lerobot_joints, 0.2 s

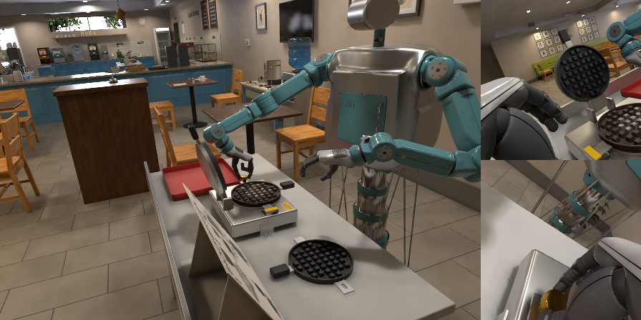R joints 62 26 -57 40 84 -107 -135, 468 -289 108, 0 0 -100, -82 57 0, 13, tips 17 28 124, 16 67 125, 7 45 63. L joints 20 38 -33 118 52 -40 17, 442 69 219, 12 -58 -81, -81 42 -42, 56, tips 15 -11 125, 21 -82 126, 4 -83 125. Torso joints 400. Base. Camera 1176 738 652, -52 -77 -35, -81 58 -6
{"right_j1.pos": 62.4, "right_j2.pos": 26.2, "right_j3.pos": -56.9, "right_j4.pos": 40.1, "right_j5.pos": 84.4, "right_j6.pos": -107.0, "right_j7.pos": -135.4, "right_grip.pos": 13, "right_thumb_x.pos": 16.7, "right_thumb_y.pos": 28.1, "right_thumb_z.pos": 124.4, "right_index_x.pos": 16.1, "right_index_y.pos": 67.1, "right_index_z.pos": 125.3, "right_middle_x.pos": 6.6, "right_middle_y.pos": 44.5, "right_middle_z.pos": 63.1, "left_j1.pos": 20.1, "left_j2.pos": 37.8, "left_j3.pos": -33.2, "left_j4.pos": 118.4, "left_j5.pos": 51.6, "left_j6.pos": -40.4, "left_j7.pos": 17.4, "left_grip.pos": 58, "left_thumb_x.pos": 15.1, "left_thumb_y.pos": -11.4, "left_thumb_z.pos": 124.6, "left_index_x.pos": 21.1, "left_index_y.pos": -82.3, "left_index_z.pos": 125.7, "left_middle_x.pos": 4.2, "left_middle_y.pos": -82.8, "left_middle_z.pos": 125.3, "t1.pos": 399.8, "forward.pos": 0.0, "left.pos": 0.0, "turn_left.pos": 0.0}

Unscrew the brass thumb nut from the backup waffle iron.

{"right_j1.pos": 57.6, "right_j2.pos": 31.8, "right_j3.pos": -51.5, "right_j4.pos": 49.0, "right_j5.pos": 88.7, "right_j6.pos": -100.7, "right_j7.pos": -118.6, "right_grip.pos": 14, "right_thumb_x.pos": 16.7, "right_thumb_y.pos": 26.5, "right_thumb_z.pos": 124.5, "right_index_x.pos": 16.1, "right_index_y.pos": 68.1, "right_index_z.pos": 125.3, "right_middle_x.pos": 6.6, "right_middle_y.pos": 44.1, "right_middle_z.pos": 63.7, "left_j1.pos": 20.1, "left_j2.pos": 37.8, "left_j3.pos": -33.2, "left_j4.pos": 118.5, "left_j5.pos": 51.5, "left_j6.pos": -40.5, "left_j7.pos": 17.5, "left_grip.pos": 59, "left_thumb_x.pos": 15.2, "left_thumb_y.pos": -11.0, "left_thumb_z.pos": 124.6, "left_index_x.pos": 21.1, "left_index_y.pos": -82.5, "left_index_z.pos": 125.7, "left_middle_x.pos": 4.2, "left_middle_y.pos": -82.7, "left_middle_z.pos": 125.4, "t1.pos": 399.2, "forward.pos": 0.0, "left.pos": 0.0, "turn_left.pos": 0.0}
